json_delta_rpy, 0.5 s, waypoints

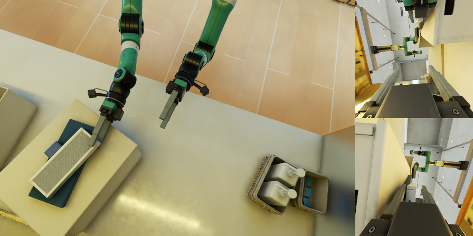R 734 -49 270, 100 -1 -5, 4 -1 100, 43. L 599 135 307, 99 -11 0, 0 0 -100, 80. Base. Camera 797 203 942, -33 -4 -94, -31 95 6

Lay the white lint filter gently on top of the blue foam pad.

{"right": {"position": {"x": -49.5, "y": 6.9, "z": 3.5}, "rotation": {"roll": 0.0, "pitch": -0.1, "yaw": 0.5}}, "left": {"position": {"x": 0.1, "y": 0.0, "z": 0.0}}, "base": {"forward": 0.0, "left": 0.2, "turn_left": 0.0}}
